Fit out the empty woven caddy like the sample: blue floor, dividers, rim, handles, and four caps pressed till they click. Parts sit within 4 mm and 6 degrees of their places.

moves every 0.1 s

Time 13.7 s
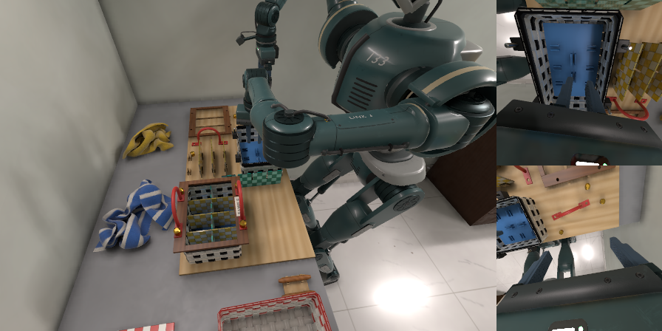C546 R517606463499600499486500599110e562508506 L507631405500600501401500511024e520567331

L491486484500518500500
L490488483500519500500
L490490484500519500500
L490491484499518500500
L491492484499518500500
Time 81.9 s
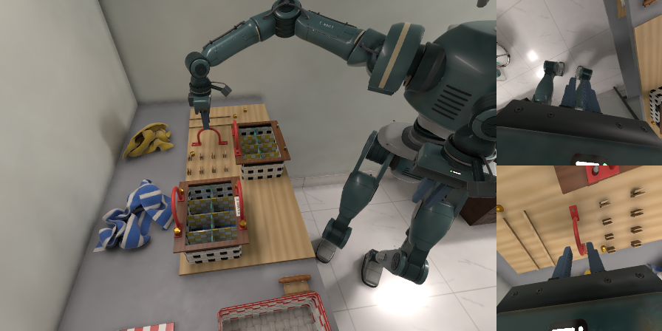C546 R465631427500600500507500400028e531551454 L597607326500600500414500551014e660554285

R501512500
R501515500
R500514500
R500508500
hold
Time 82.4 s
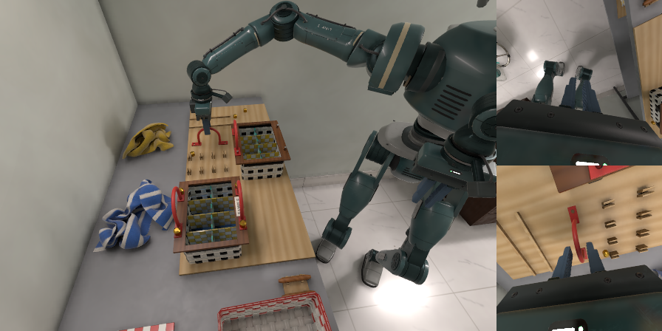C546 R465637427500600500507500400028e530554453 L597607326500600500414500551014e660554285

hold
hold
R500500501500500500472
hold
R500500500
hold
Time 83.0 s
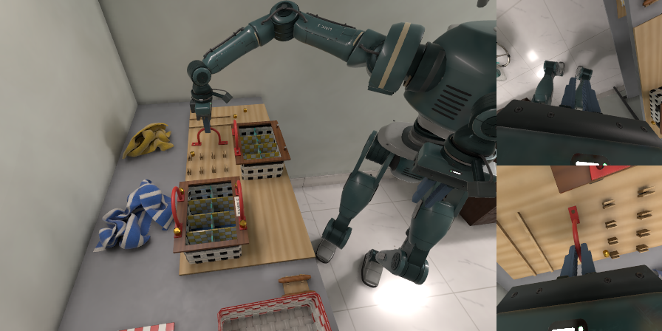C546 R465637427500600500507500400009e530554453 L597607326500600500414500551014e660554285

hold
hold
R500492500
R500477500
R500461500
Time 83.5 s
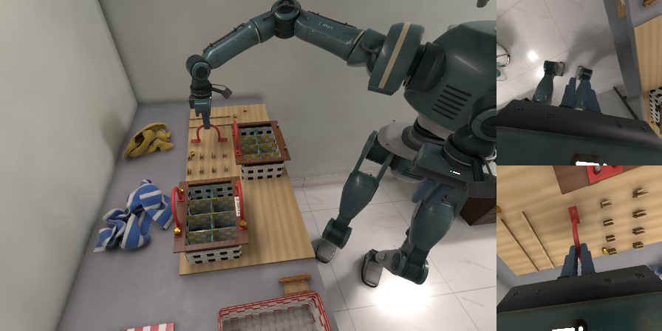C546 R465630427500600500507500400008e531552453 L597607326500600500414500551014e660554285

R500451499
R505449498499503500500e510478505
R512451496499509500500
R518458493500514500500
R522467491500516500500
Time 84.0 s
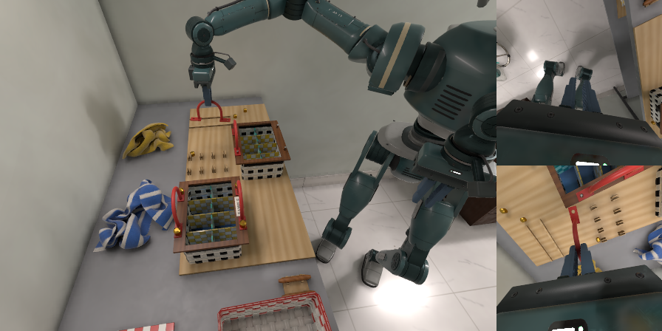C546 R471606425499600500492500400008e537540457 L597607326500600500414500551014e660554285

R524476491500517499500
R524481492500518499500
R525486491500519500500
R525489491500519500500
R524491491500518500500e515482502
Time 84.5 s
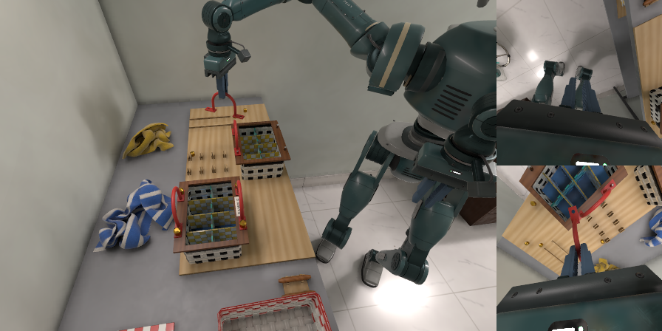C546 R484597421499600500460500409008e546530460 L597607326500600500414500551014e660554285

R524493492500518500500e515483501
R524495491500518499500e515484501
R524496491500519499500
R524497491500519500500
R524498491500518500500
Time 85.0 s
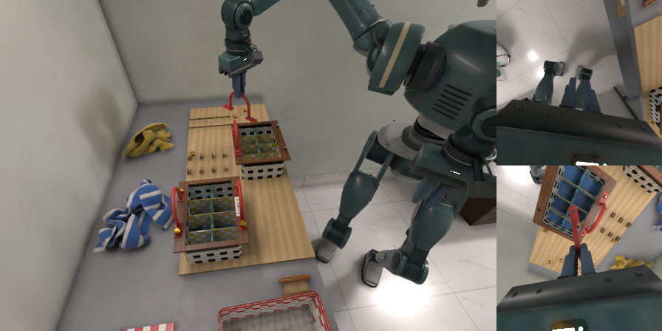C546 R497595416499600501431500427008e554522461 L597607326500600500414500551014e660553285

R525500491500518500500
R524501492500518500500e512496504
R524502492500518500500e510503509
R524503492500518500500e508505510
R525506491500519500500e506505509
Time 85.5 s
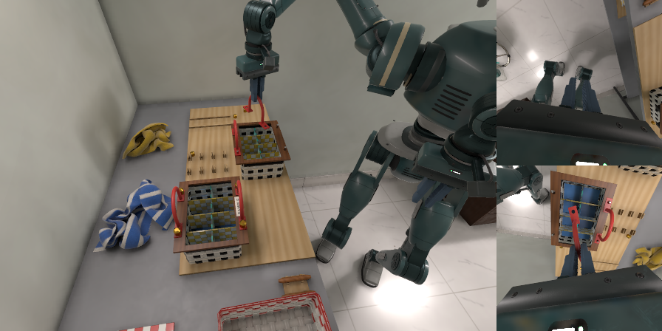C546 R510596412499600501411500454008e560520463 L597607326500600500414500551014e660553285

R524508491500519500500e505506508
R524511491499518499500e503509508
R524514491500518499500e500511508
R521518492500516500500e498507504
R515522495500511500500e496501499
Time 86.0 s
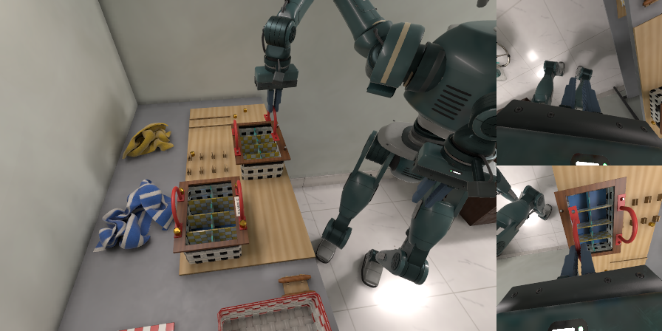C546 R522604407500600500401500484008e561524467 L597607326500600500414500551014e660554285

R509519497500507500500
R504510499
hold
hold
hold
R506500501
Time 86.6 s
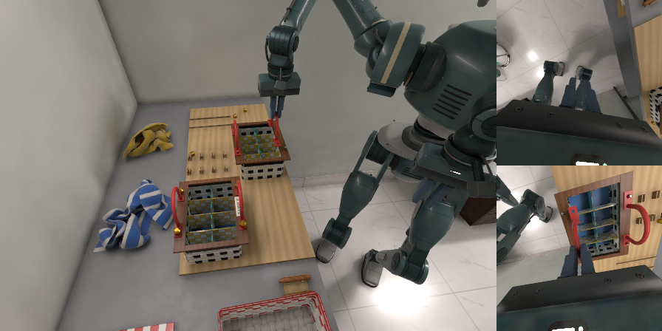C546 R524607407500600500401500488008e560524466 L597607326500600500414500551014e660553285

R512501502499500499500
R516501502e508506508
R515502502500499498500e505512511
R509506501500499499500e500510506
R503511501
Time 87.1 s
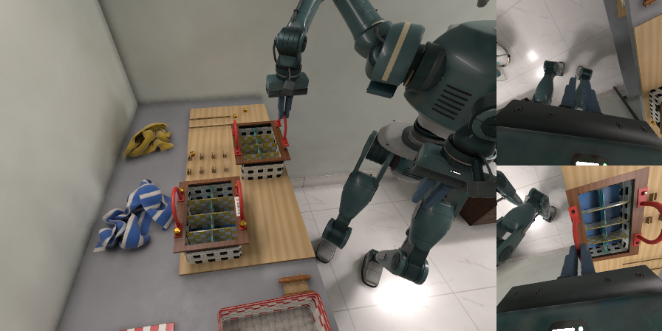C546 R530608408502600500401501487008e563527470 L597607326500600500414500551014e660554285

R500513500
R500513500
R500508500
hold
hold
hold
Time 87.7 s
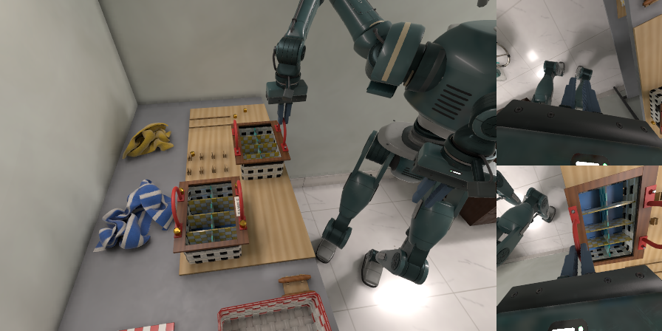C546 R531614408501600499401501487008e561527469 L597607326500600500414500551014e660553285

R500500500500500500520
hold
hold
hold
hold
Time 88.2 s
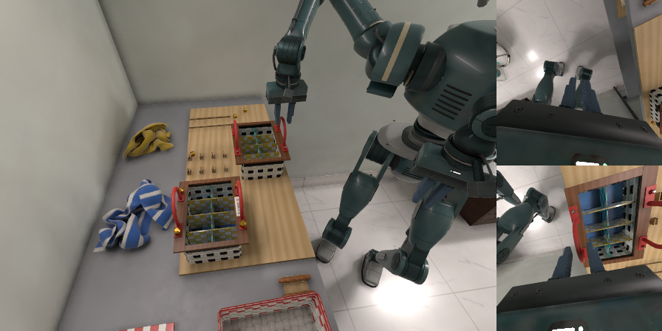C546 R531614408501600499401501487028e561527469 L597607326500600500414500551014e660553285

hold
R500493500
R500482500
R499475503e513501507
R498475508499498500500e516505511
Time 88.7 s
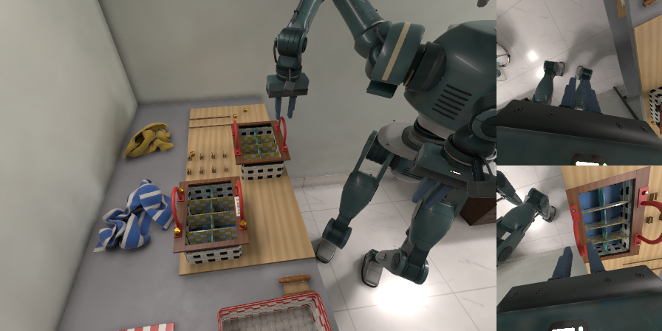C546 R530607409501600500401501487028e564527471 L597607326500600500414500551014e660554285

R496483516498497500500e521505512
R495493525498495500500e523506511
R494505532498493499500
R492517539497492499500
R491528541497492500500
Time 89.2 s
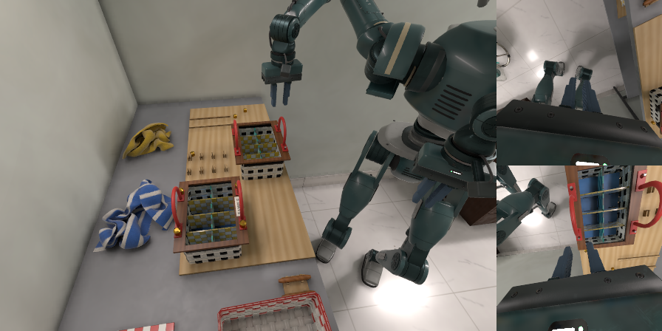C546 R527606423502600495403501477028e576532478 L597607326500600500414500551014e660554285

R492535538498492500500
R493540534498493500500
R494542530498494500500
R495545527498494500500
R495547521499495500500
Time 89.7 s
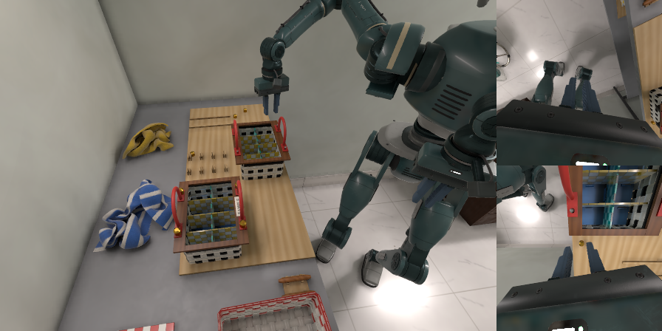C546 R523628440504600491406500465028e578540482 L597607326500600500414500551014e660554285

R497547515500497500500
R498542509500499500500
R499530505
R500513502
R500502500
